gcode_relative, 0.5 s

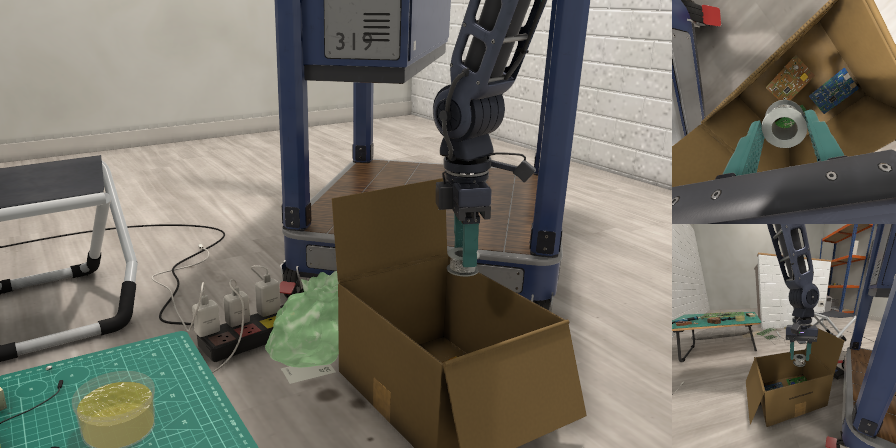R 488 119 236, -2 4 -100, 95 32 0, 48. Camera 1431 196 633, -89 -27 -35, -29 96 -1

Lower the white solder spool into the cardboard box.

G91 G1 X-1.8 Y1.4 Z-100.8 A0.0 B-0.1 C-1.5 S38.7
